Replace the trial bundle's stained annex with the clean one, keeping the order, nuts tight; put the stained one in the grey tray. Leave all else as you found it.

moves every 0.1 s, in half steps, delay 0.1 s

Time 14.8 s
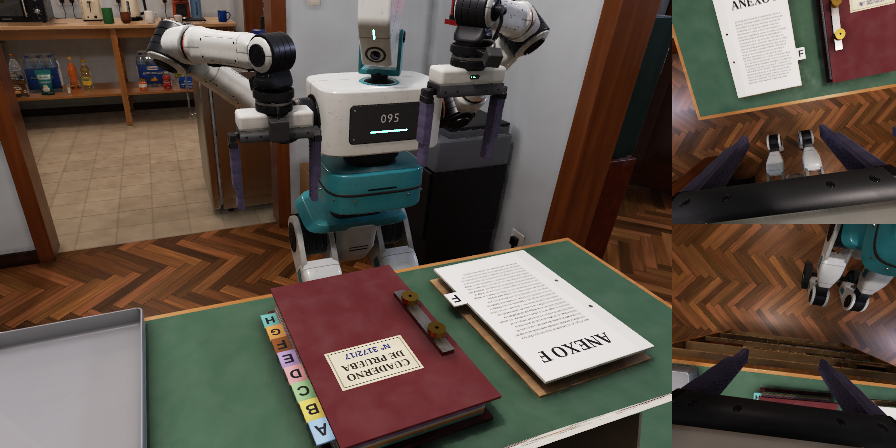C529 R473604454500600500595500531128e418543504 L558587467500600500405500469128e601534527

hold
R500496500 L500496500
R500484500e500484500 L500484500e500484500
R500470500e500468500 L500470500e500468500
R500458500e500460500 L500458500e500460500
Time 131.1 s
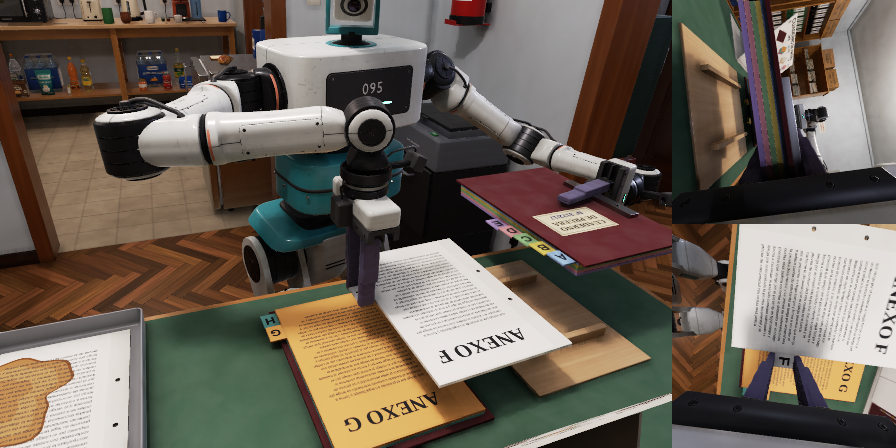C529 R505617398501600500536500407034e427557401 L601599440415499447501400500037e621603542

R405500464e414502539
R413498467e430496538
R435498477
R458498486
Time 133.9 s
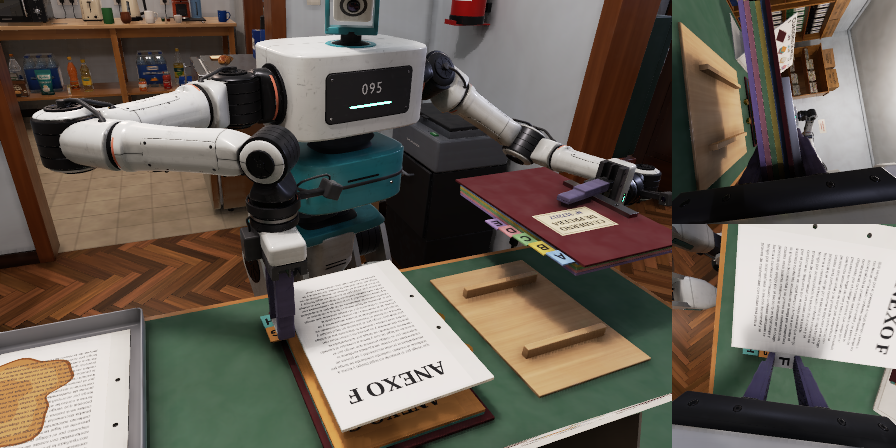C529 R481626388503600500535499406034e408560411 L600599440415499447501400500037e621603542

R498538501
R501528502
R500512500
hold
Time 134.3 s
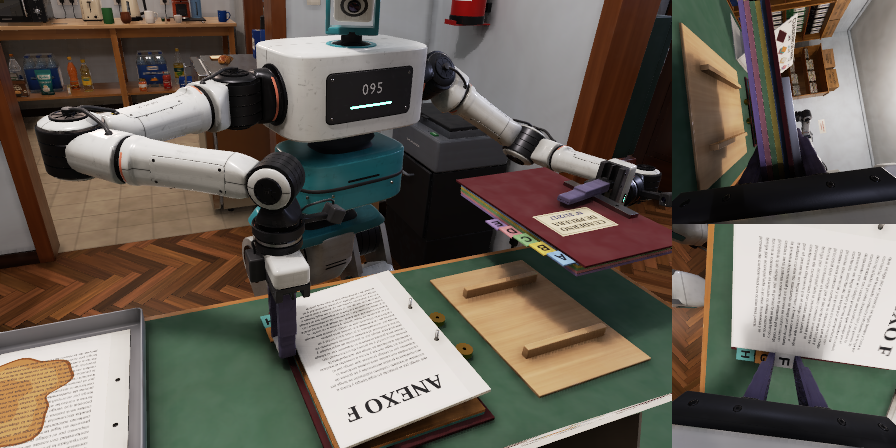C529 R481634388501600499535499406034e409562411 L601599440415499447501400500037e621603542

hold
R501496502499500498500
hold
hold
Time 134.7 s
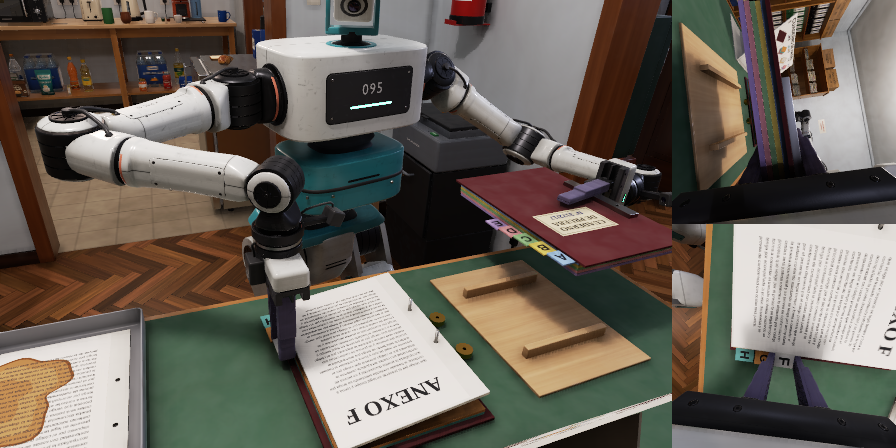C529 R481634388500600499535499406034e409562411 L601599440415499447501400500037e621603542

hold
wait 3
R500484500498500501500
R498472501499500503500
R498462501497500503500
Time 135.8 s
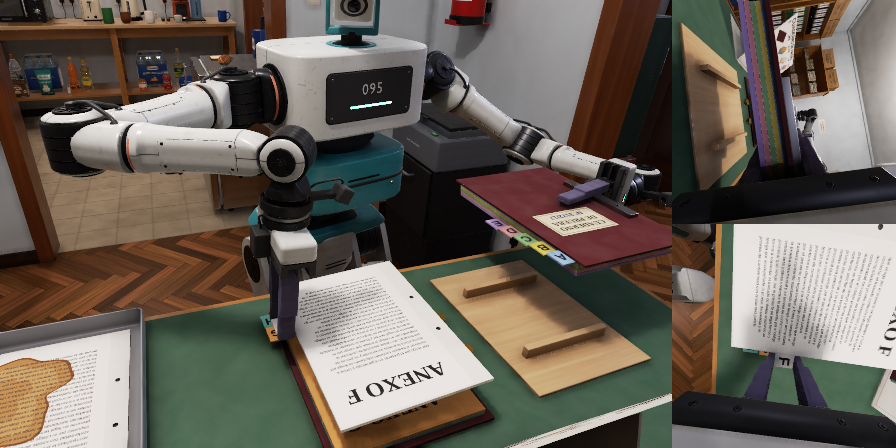C529 R481623388493600497535499406034e412560409 L601599440415499447501400500037e621603542

R498468501500500504500
R500480500
R500492500499500498500
R498498501
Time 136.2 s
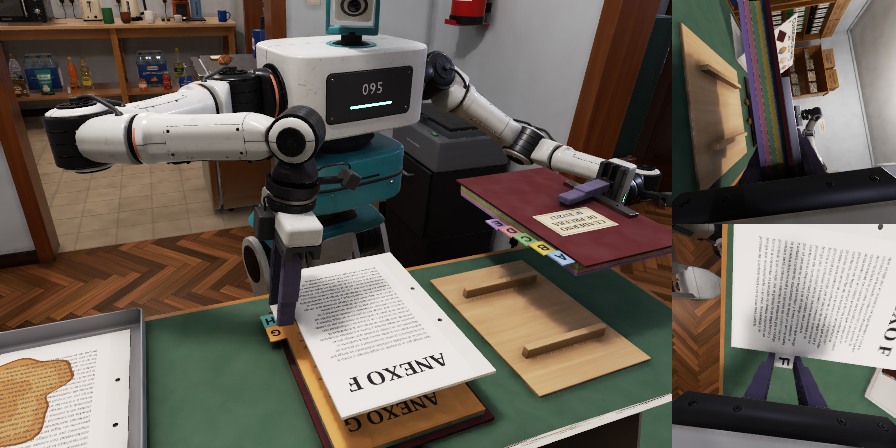C529 R481617388490599497535501406034e415558407 L601599440415499447501400500037e621603542

hold
hold
hold
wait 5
R501508502
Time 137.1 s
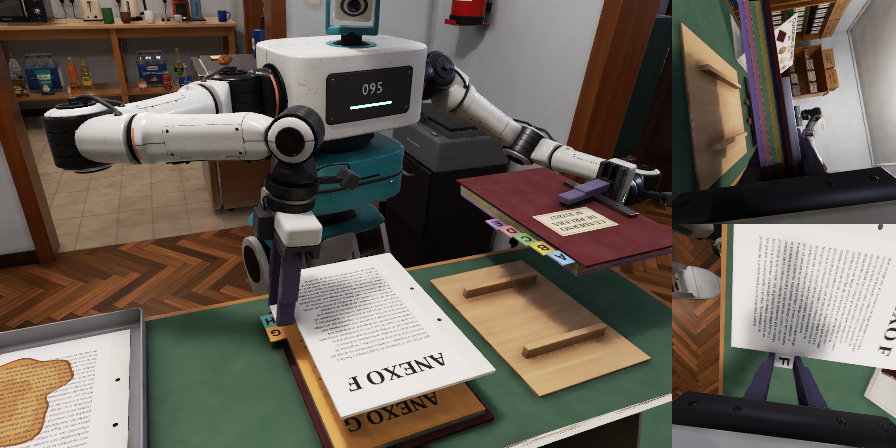C529 R481617388490599497535500406034e414558407 L601599440415499447501400500037e621603542

R501516502500500500500
R501520502
R501520502
R501524502e496502502
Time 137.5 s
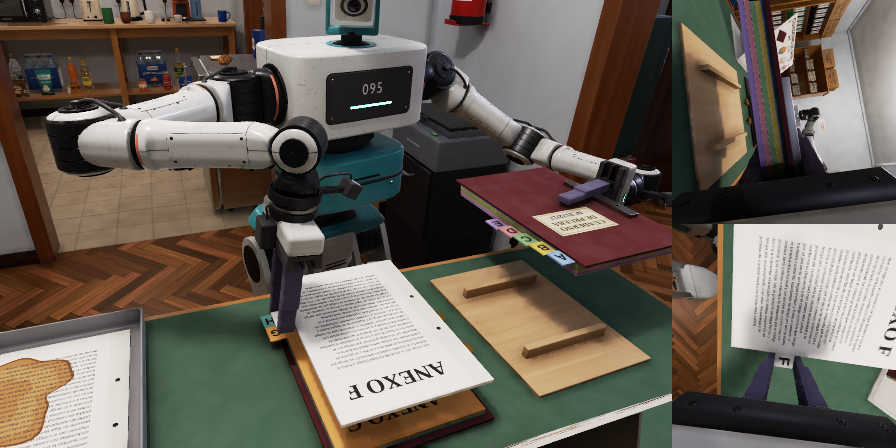C529 R481622388489599497535501406034e415559407 L601599440415499447501400500037e621603542

R500528500e504502500
R500536500e498508501
R498540501e500512500
R499534503
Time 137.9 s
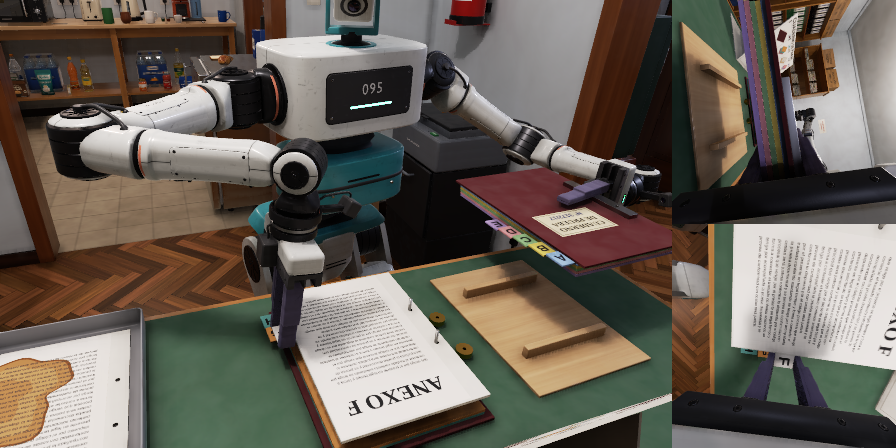C529 R481630388489599497535501406034e415561407 L601599440415499447501400500037e621603542

R501524502
R500512500
R500502500
hold
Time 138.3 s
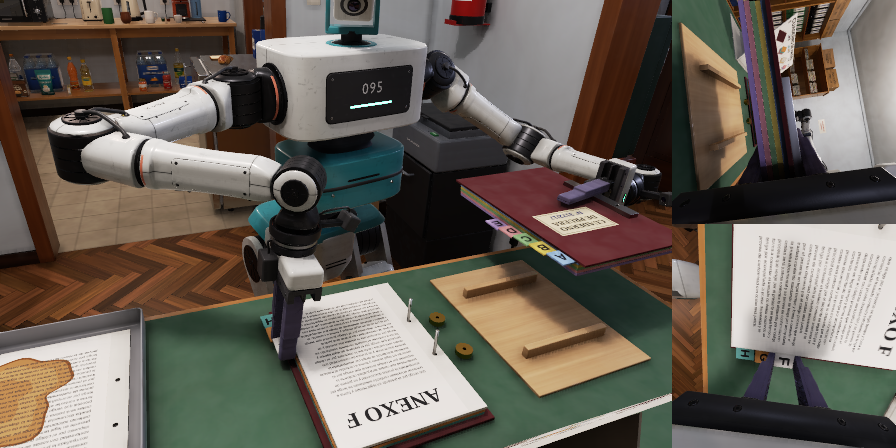C529 R481634388489599497535501406034e415562407 L601599440415499447501400500037e621603542

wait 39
R500500500499500498519
R500500500500500500500
hold
hold
hold
hold
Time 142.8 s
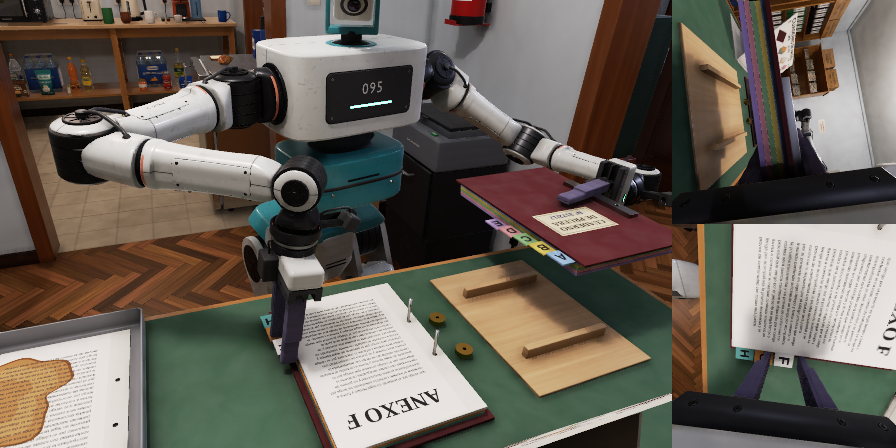C529 R481634388489599497535501406053e415562407 L601599440415499447501400500037e621603542

hold
R498492501
R498476501500500500513
R500464500504504498500 L492492497
R502460499513512494500 L480492489
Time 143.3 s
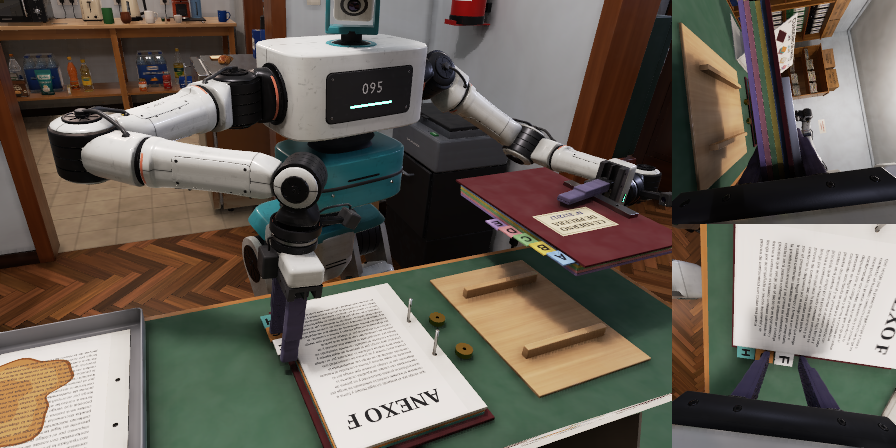C529 R481630388489599497535501406053e415560407 L600599440415499447501400500037e621603541

R505464496525520487500 L461494476
R508470494533528481500 L443496462
R512476492540534477500 L430498453
R514478492545538478500 L421500448e487520466
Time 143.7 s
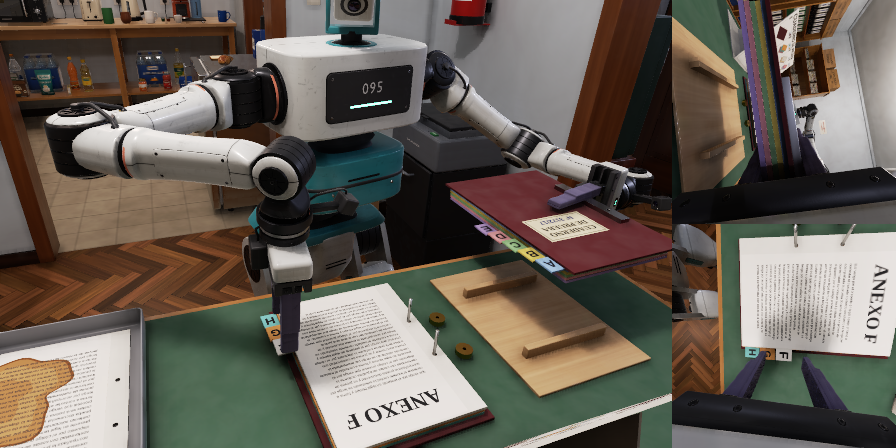C529 R483623387501598519519518404066e414560407 L591600433416500446501400500037e618606538

R513476490547538477500 L418498445
R515476489546538475500 L418498445
R517476488544540476500 L418498445
R517476490544540476500 L418498445
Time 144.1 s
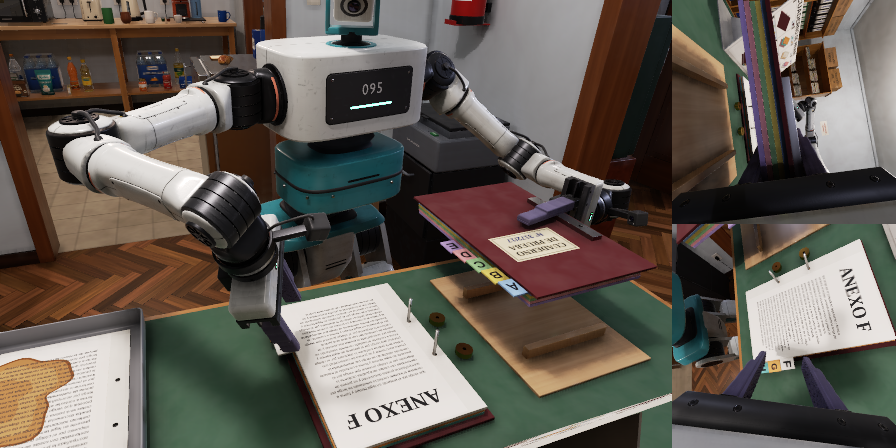C529 R486618384529583547498550413066e415563407 L573602421416500446501400500037e614611529

R517476490546538475500 L418498445
R517476490546538475500 L418498445
R521478493547540477500 L417498443e472508443
R522478495547540477500 L417498443
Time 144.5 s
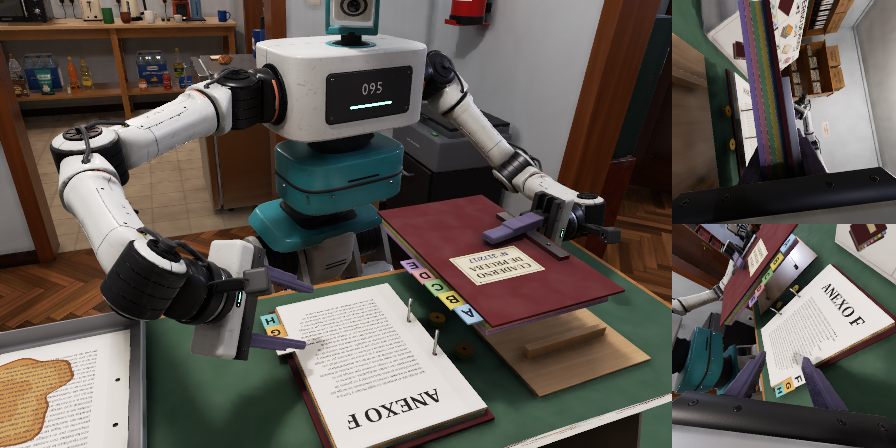C529 R490613382558556559487578439066e414569408 L555603408415499447501400500037e608614517

R521480497546540475500 L416498446
R522484499546540475500 L417498448
R522486499544538476500 L414494451
R522486499542536477500e467508528 L410496457
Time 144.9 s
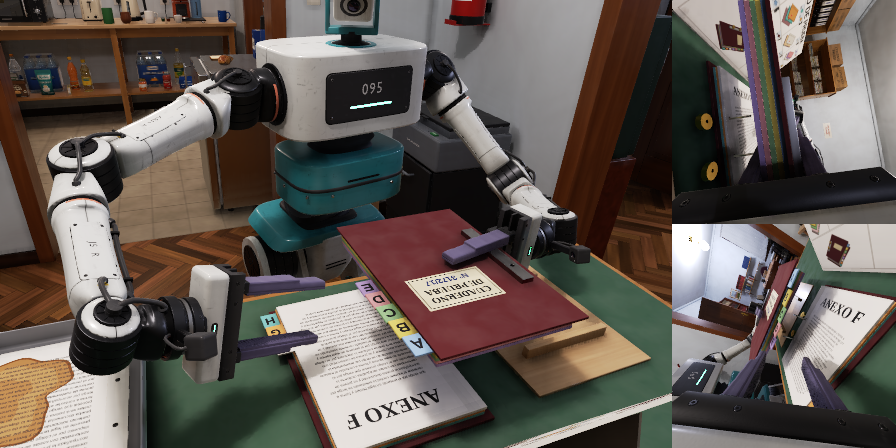C529 R495609381583522552490596475066e408574413 L537605396415499447501400500037e600615505

R515488500536530482500e471502524 L411494463
R508492499525522487500e481500515 L415492468
R504494500512512492500e489500509 L434492475
L454492486
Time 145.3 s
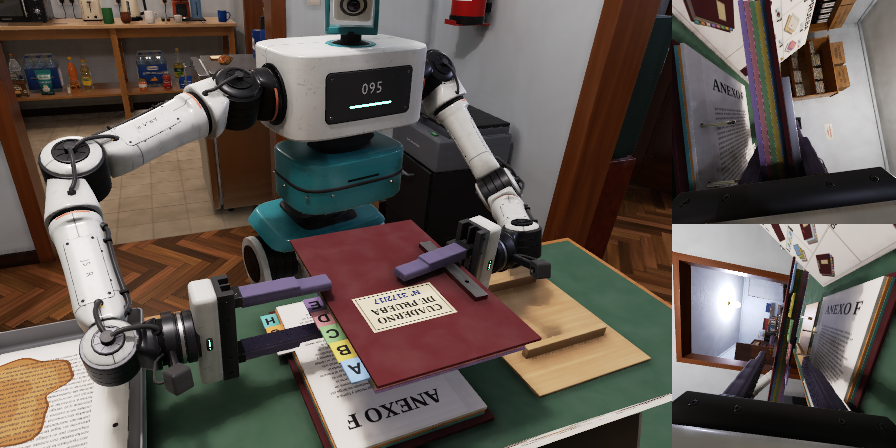C529 R498607380593501536499600499066e403574416 L519606388415499447501400500037e591615496

R502498504500500500500 L475490494
R501500502500500500500
R501500502 L498490501
hold
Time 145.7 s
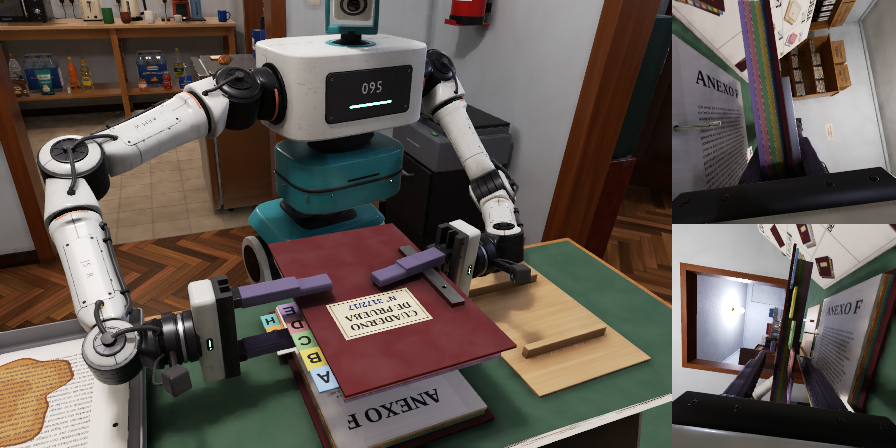C529 R499607380594500535500600500066e403574416 L514606386415499447501400500037e589615495

hold
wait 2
R502498504
hold
hold
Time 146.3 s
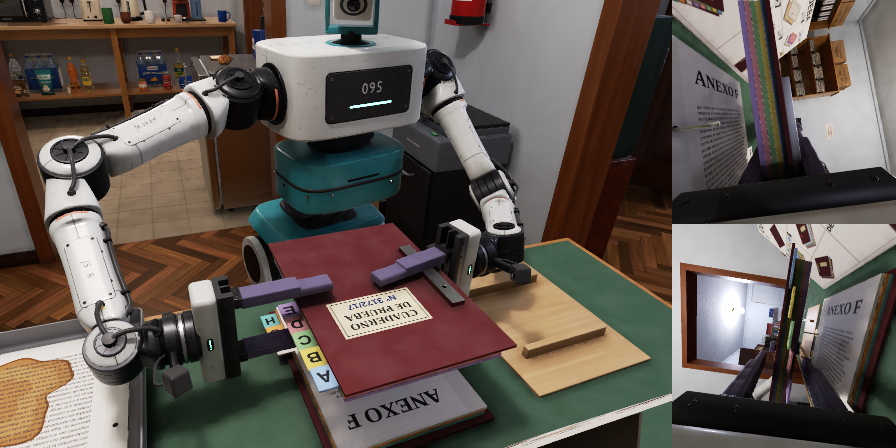C529 R499607381593500536500600500066e403574416 L514606386415499447501400500037e589615495

hold
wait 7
R509498505
R522498510
R535498515
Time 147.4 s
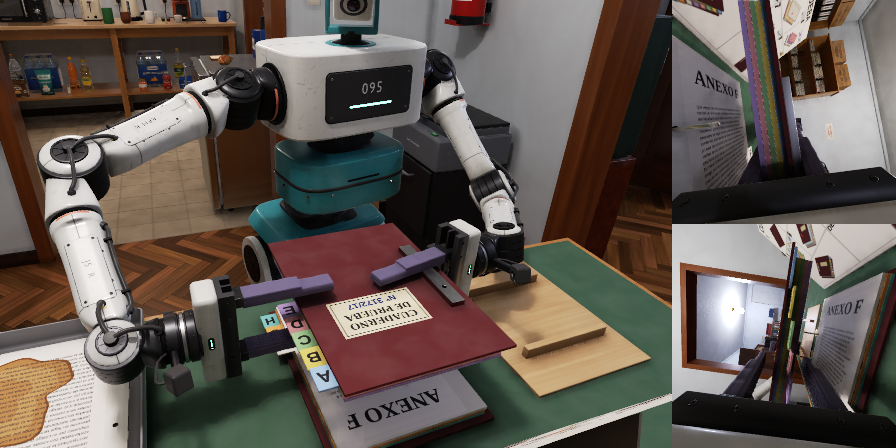C529 R500607381593500535500600500066e404574416 L514606386415499447501400500037e589615495

R543498518
R537500514
R525500511
R512498508
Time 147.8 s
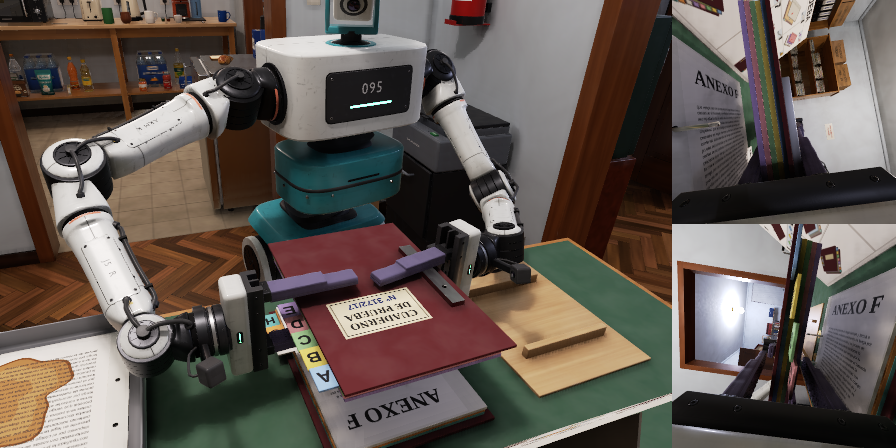C529 R508607384593500536500600500066e405575415 L514606386415499447501400500037e589615495

hold
hold
R500498500500500500460
R500498500500500500460
R501498502500500500460
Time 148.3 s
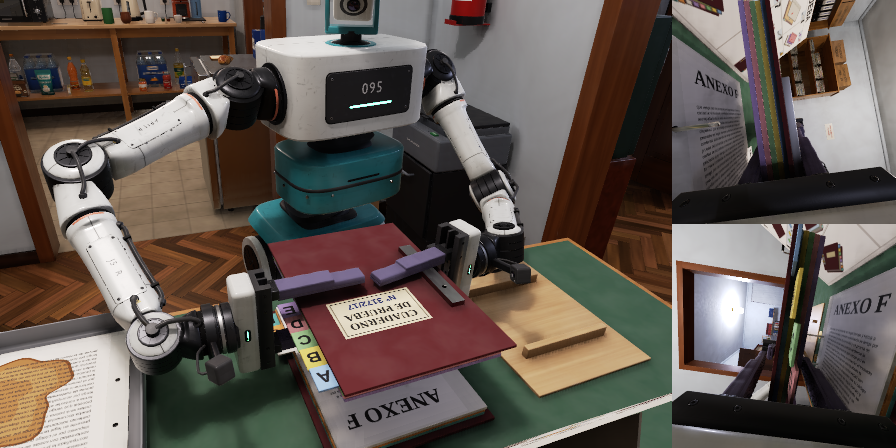C529 R509607384593500536500600500066e405575415 L514606386415499447501400500037e589615495

hold
R499500503
R498500501500500500460
R498498501500500500471
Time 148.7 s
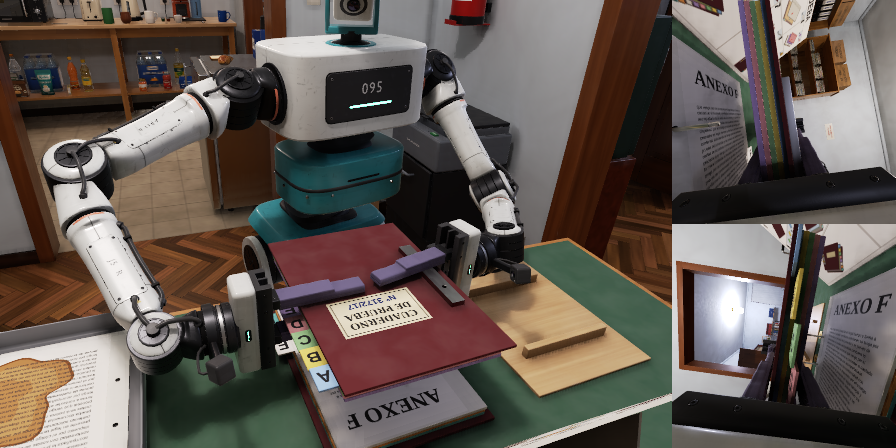C529 R509607385593500535499600500029e405575415 L514606386415500447500400500037e589615494

hold
hold
hold
hold
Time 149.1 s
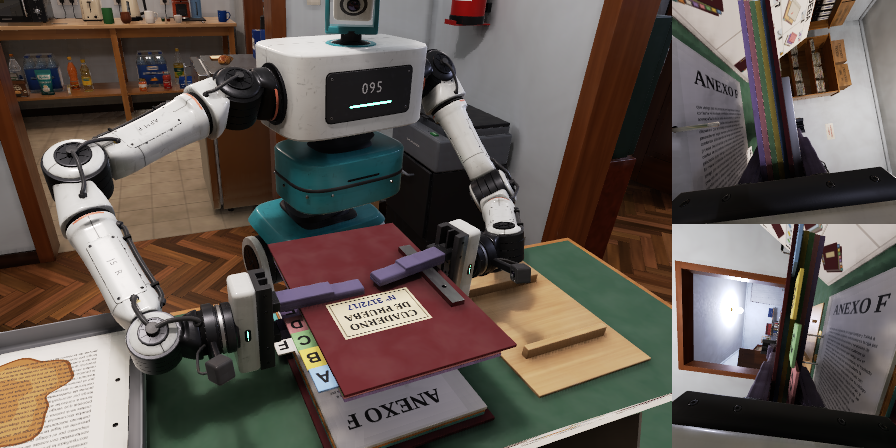C529 R509607384593501536499600500028e405575415 L514606386415500447501400500037e589615494

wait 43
L501492502499500503527
hold
hold
hold
hold
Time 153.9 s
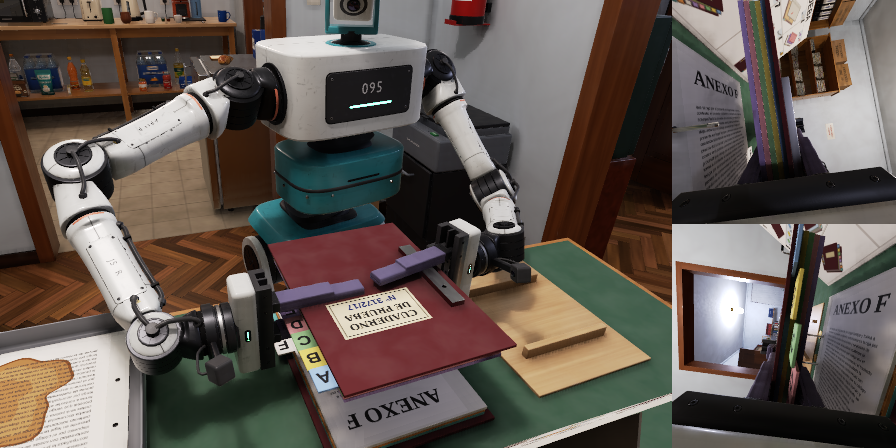C529 R509607384594501535499600500028e405575415 L514605386415499447501400500049e589615494

hold
L505506506
L517506512
L535504524
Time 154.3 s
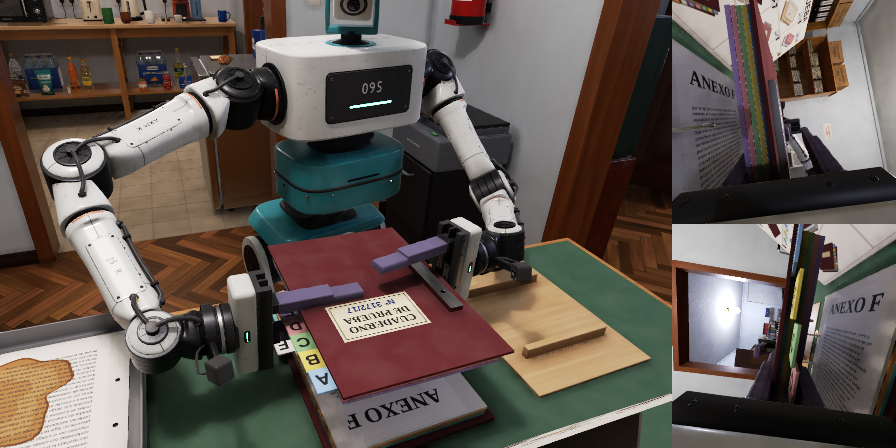C529 R509608384593503535497600499028e405575415 L515604386415498447502400500064e590616496

L554504537499500498500e541502536
L572506547
L580504551501502497500
R501492502500500496500 L579498548501502497500
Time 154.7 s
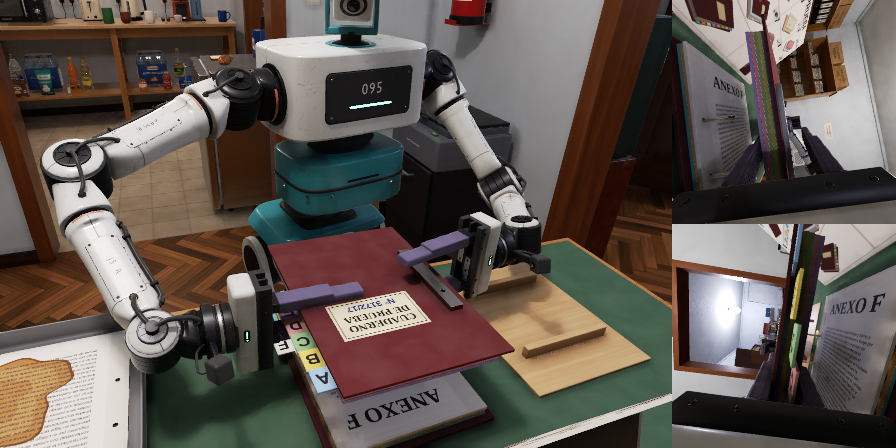C529 R509608384593503535497600499028e405575415 L528606395416499446501400500064e599616506

R502500504498500501500 L570490539504500494500
R502504504498500505500 L554478522507500490500
R499508503497500508500 L529460496509502485500
R498502501497500503500 L509458481510502482500
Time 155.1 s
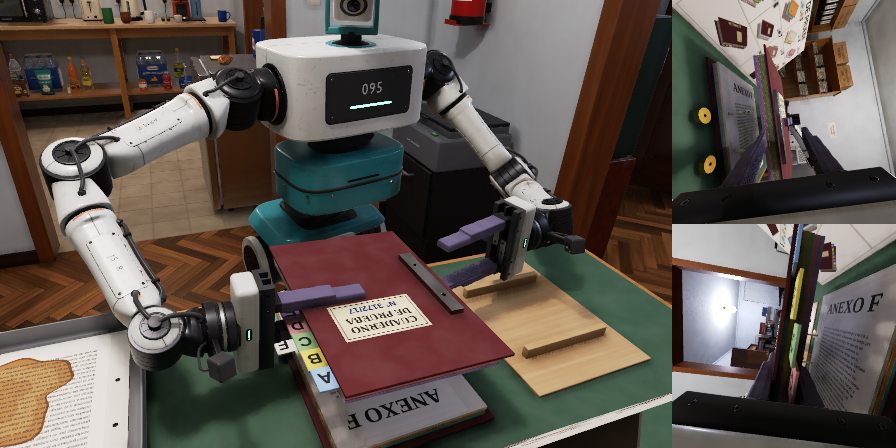C529 R510610385593509535491600497028e404574416 L542602401416507447495400496064e608610509

L500466480509500485500
R501492502502500495500 L501478487507500490500
L500488496
hold
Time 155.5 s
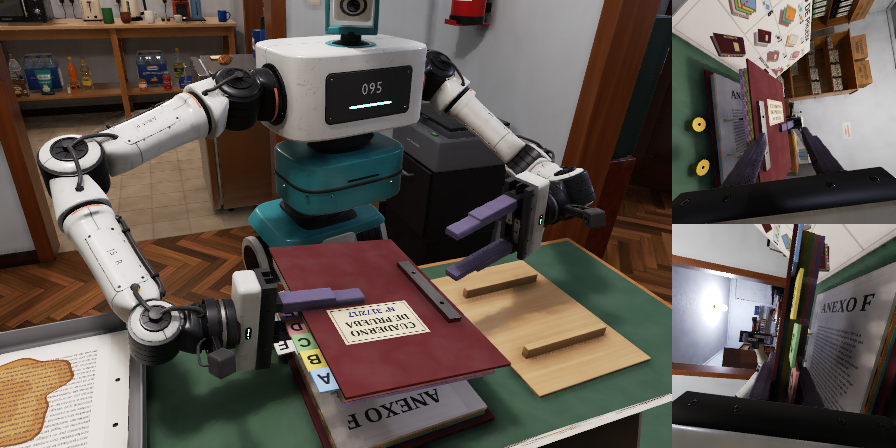C529 R509611385593512535488599495028e404574416 L543596397416518448485402491064e611602504

hold
hold
hold
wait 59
R501496502501500497500 L485500496
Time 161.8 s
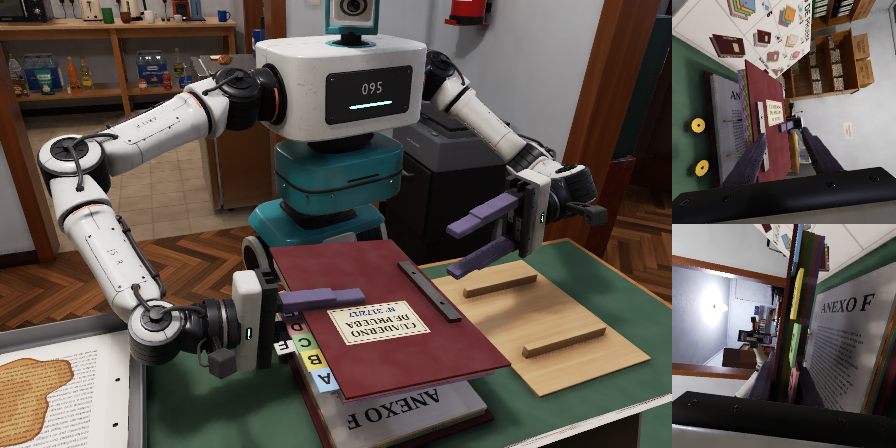C529 R509611385593512535488599495028e404574416 L543596397417518448485402491064e611602504

R501504502 L469504490e493496485
R501508502 L461512487
R501508502 L461522487
R499506503 L467528491
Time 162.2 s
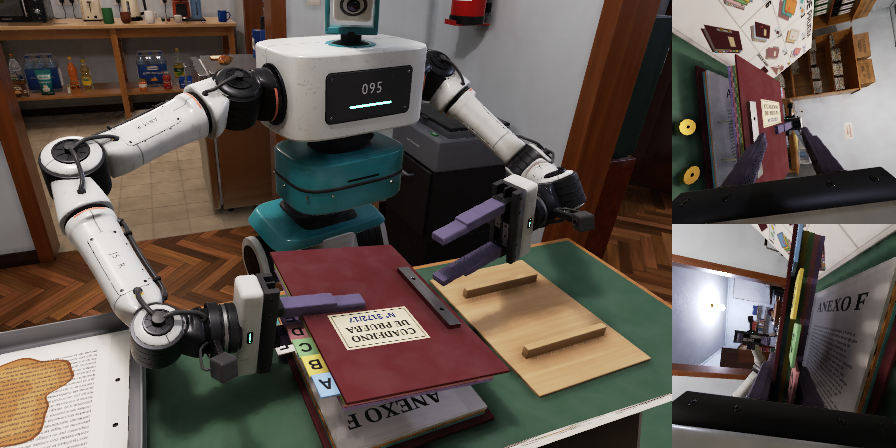C529 R510614385593514535487599495028e405574415 L535599394416518448485402491064e608603500

R498504501 L480526494
R500498500 L491516500
hold
hold
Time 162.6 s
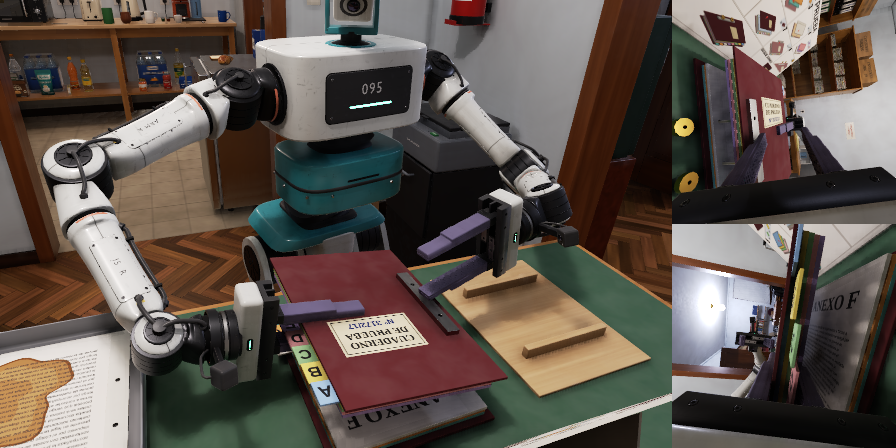C529 R509616385593514535487599495028e405575415 L532602393416517448485402491064e606605500

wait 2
R501492502502500495509 L500502500
L500506500
R501496502 L499508503
R499498503501500493500 L499510503
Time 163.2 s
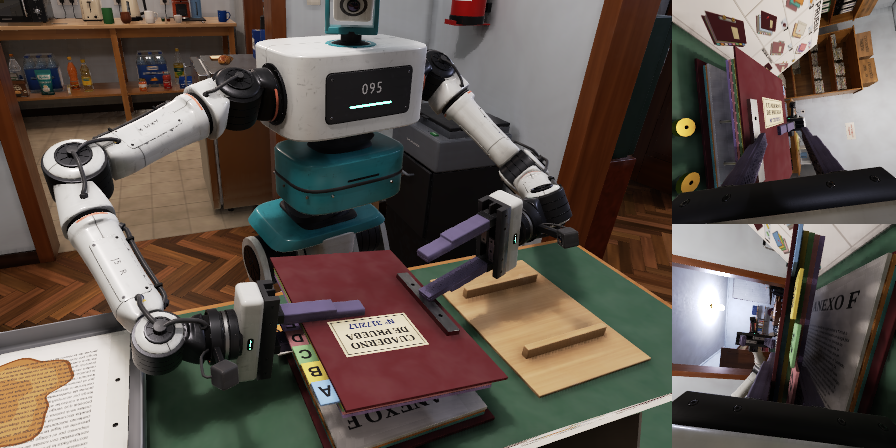C529 R509617385593514535487599495030e405575415 L532603393417518448485402491064e606606500

R499502503 L501512502
R501504502 L501516502
R500508500 L498518501
R500508500 L498518501
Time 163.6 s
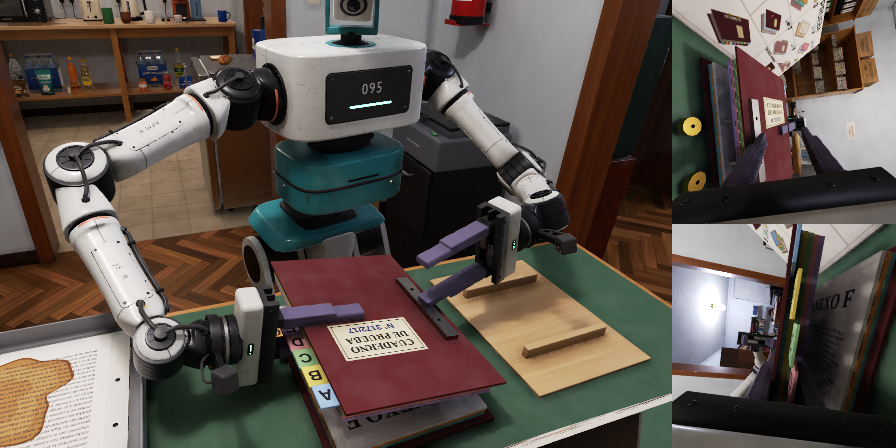C529 R509619385593513535488599495030e406576415 L532606393417518448485402491063e605607501

R501508502 L499520503
R501508502 L499520503
R500506500 L499518503
R500504500504500494510 L501518502
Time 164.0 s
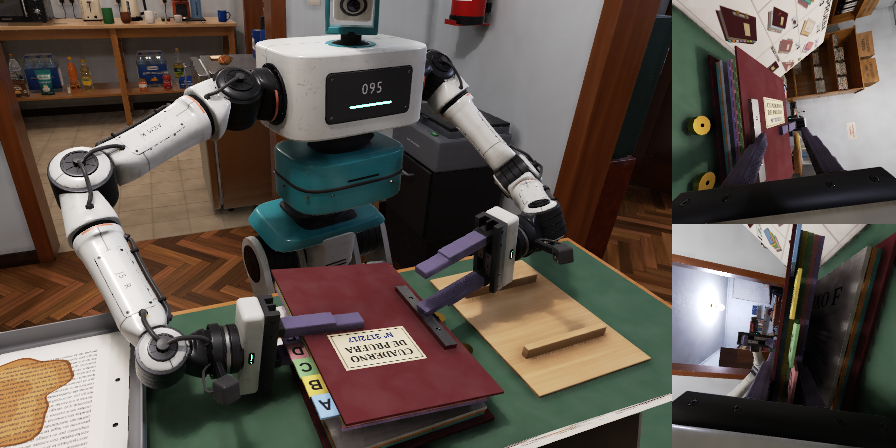C529 R509623385593513535488599495030e407579414 L532611393417517448485402491063e604609501

R498496501501502497509 L501514502
R496490500500502500500 L501512502
R496488500500500500500
hold
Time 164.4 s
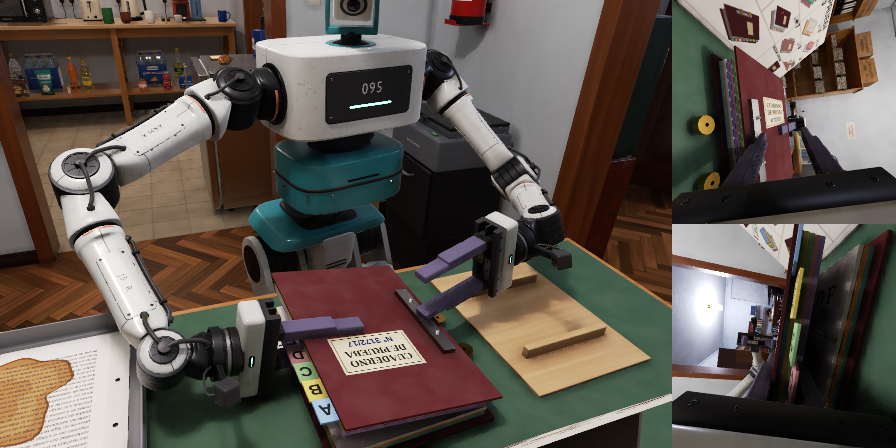C529 R509624385593515535486599495034e407578414 L532612393416516448486401491062e603610501

hold
hold
hold
hold
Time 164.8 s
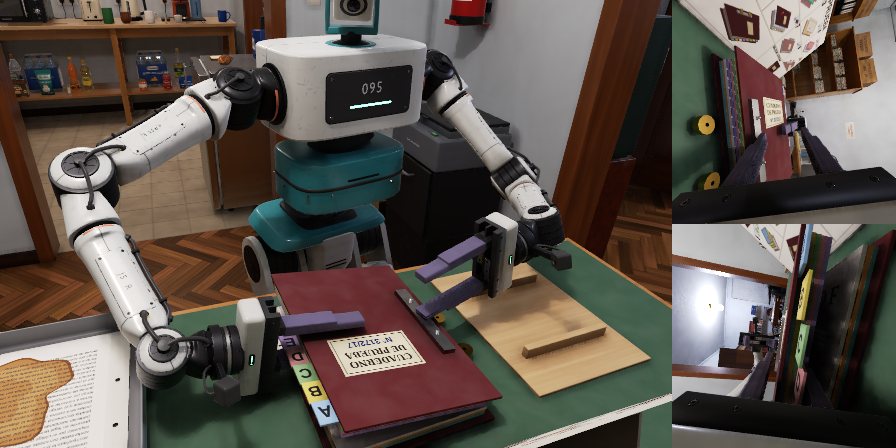C529 R509623385593514535487599495041e407578414 L532612393416516448487401491062e603610502

R480498496499500503500
R464498494498500505503
R450498492497500508500
R439500490494502511508
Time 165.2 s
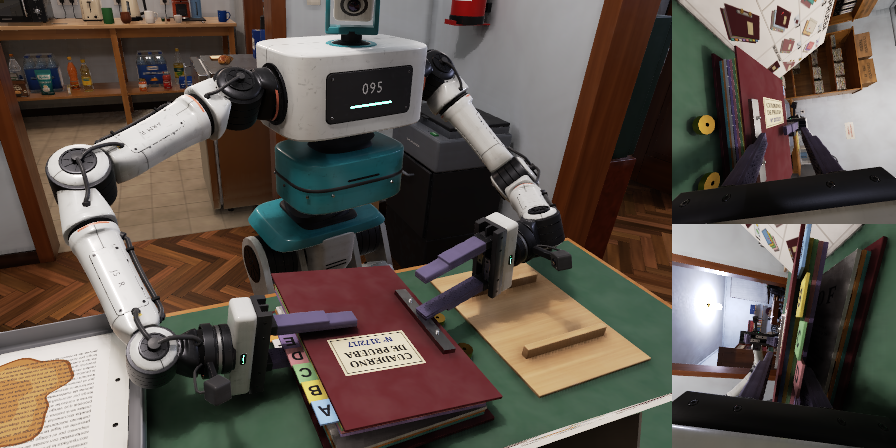C529 R504623384592516536485599494045e405576416 L532612393416516448487401491062e603610502

R436502489494502516500
R434500490493500519506
R440504488491500524500
R449510490490500526500
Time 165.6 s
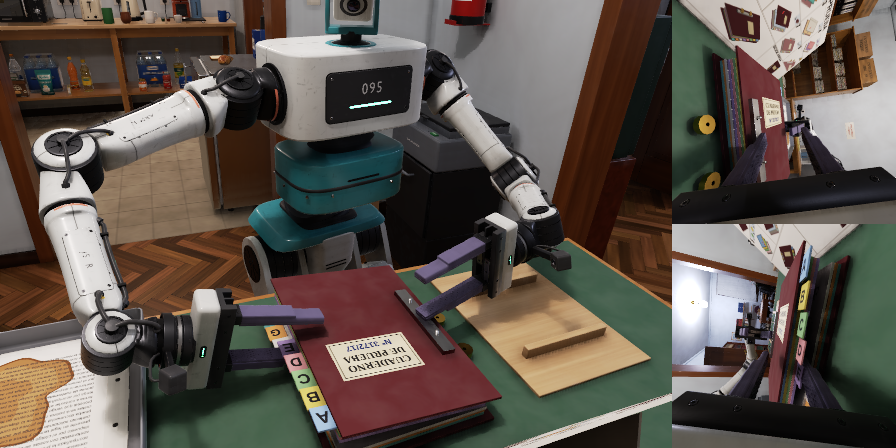C529 R491623382589529534473596489056e399571420 L532612393416516448486401491063e603610502

R466522493490500531500
R480530496488500532500
R476518491490500522500
R463494486492496510500 L503504501
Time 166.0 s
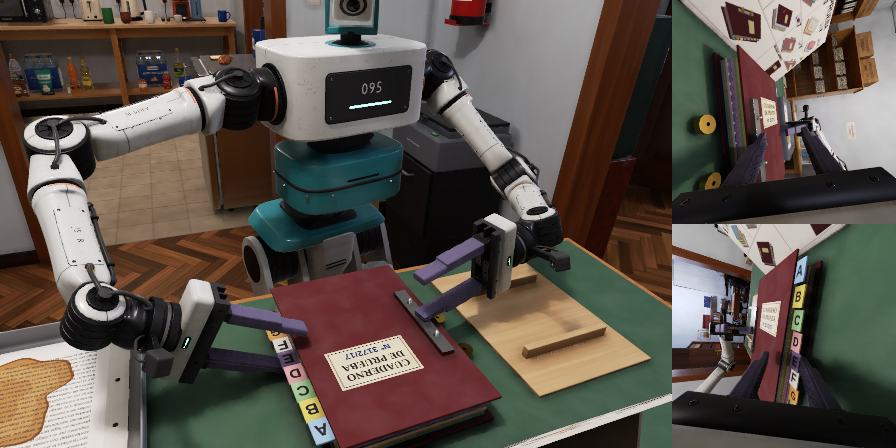C529 R485627381582549531455587482056e397568422 L532613393416516448486401491063e603610501

R465470490484480509500 L508494503
R479446498475464513487 L519484507
R497438503466456517500 L539472518
R514442507464452516500e528482470 L555470530498500501500
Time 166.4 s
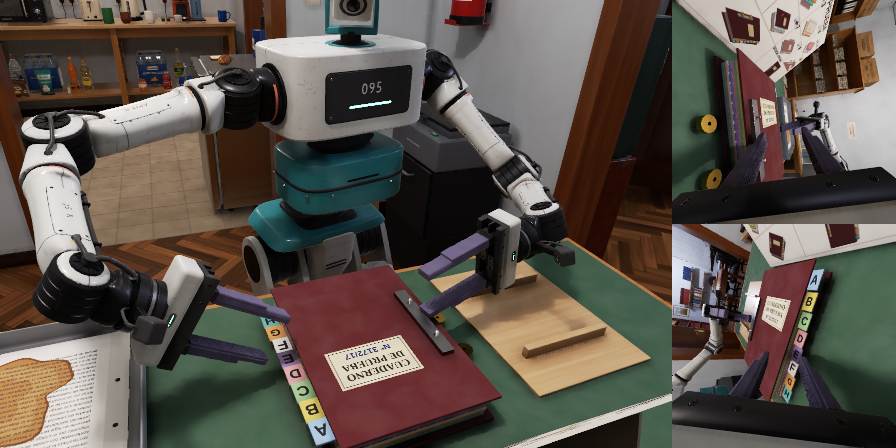C529 R480617379568562538454577457045e398566420 L536610395417517448485402491064e606609503

R544462511464450516500 L567480542497500503500
R573482515465450516500 L577492549498500505500e532498556
R589498517468454517500 L582496551498502505500e530496557
R595502516467458515500 L582496551497502503500
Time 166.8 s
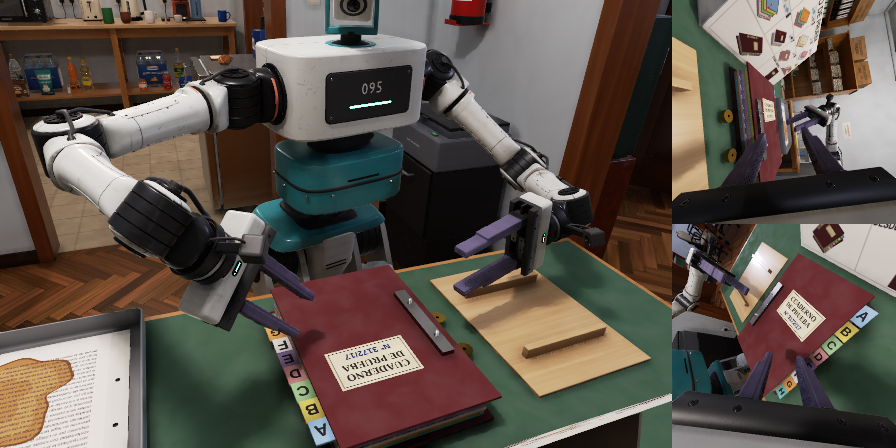C529 R494612382545580540468556424043e411563409 L553607405416514447488401492064e613608515

R595504516469460514500 L580496551497502503500
R594504514469460514500 L580496551498500505500
R596504514468458512500 L582498551498500505500
R596502514468458512500 L580496551497502503500
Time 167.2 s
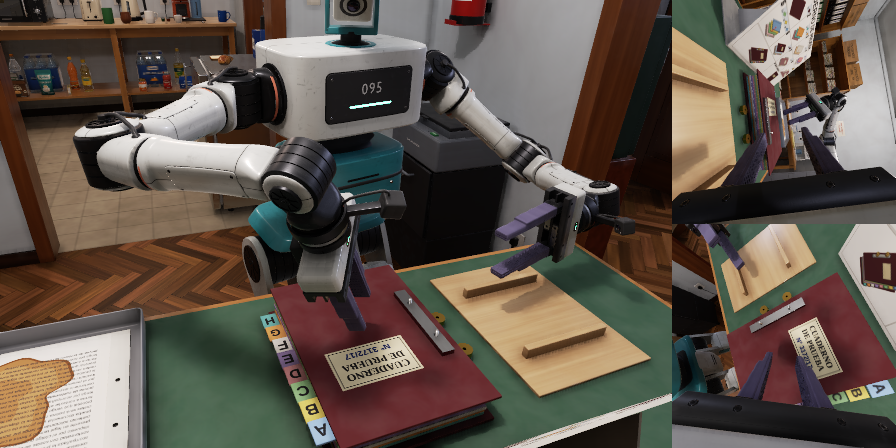C529 R515613386524592530491533406043e433561399 L571606417416511447491401494064e617607526

R595502512469460514500 L580496551497502503500e517484538
R597502511469460514500 L580496551497500503500e516482535
R597502511468458512500 L576496547497500503500e511486528
R595506512470460511500 L565496541497500503500e509488520
